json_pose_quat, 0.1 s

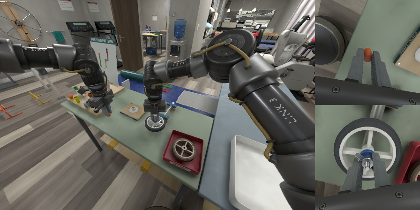R 557 -13 110, 0 0 -100, -8 -100 0, 18. L 558 237 166, 0 0 -100, 94 -35 0, 14. Base. Head -3 39. Camera 136 -4 551, 78 -4 -63, -5 -100 0
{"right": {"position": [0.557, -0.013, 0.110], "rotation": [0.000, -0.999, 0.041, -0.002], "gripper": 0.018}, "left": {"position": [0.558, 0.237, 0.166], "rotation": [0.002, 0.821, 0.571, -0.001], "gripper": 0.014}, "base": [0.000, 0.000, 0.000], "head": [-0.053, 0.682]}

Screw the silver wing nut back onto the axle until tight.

{"right": {"rotation": [0.000, -0.984, 0.176, -0.002], "gripper": 0.000}, "left": {"position": [0.558, 0.237, 0.165], "gripper": 0.000}}
